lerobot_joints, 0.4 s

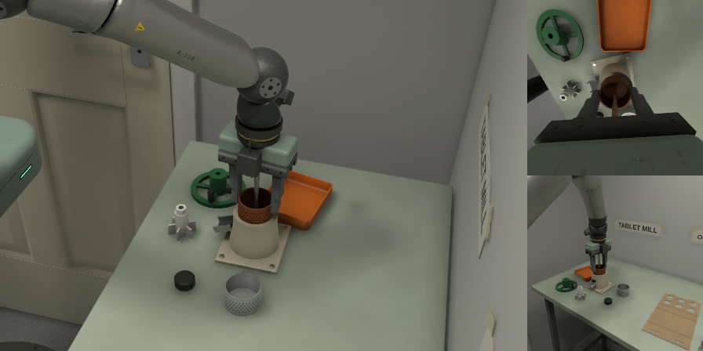R joints 24 43 46 97 -36 56 -47, 575 81 101, 0 0 -100, 99 -12 0, 55. Torso joints 537. Camera 770 -739 806, -17 77 -62, 97 25 4
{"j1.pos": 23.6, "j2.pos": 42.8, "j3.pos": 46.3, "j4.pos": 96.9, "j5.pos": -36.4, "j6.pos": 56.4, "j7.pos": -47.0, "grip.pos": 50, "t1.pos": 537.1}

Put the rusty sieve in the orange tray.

{"j1.pos": 24.3, "j2.pos": 41.1, "j3.pos": 47.5, "j4.pos": 96.0, "j5.pos": -34.7, "j6.pos": 58.7, "j7.pos": -48.2, "grip.pos": 41, "t1.pos": 537.1}
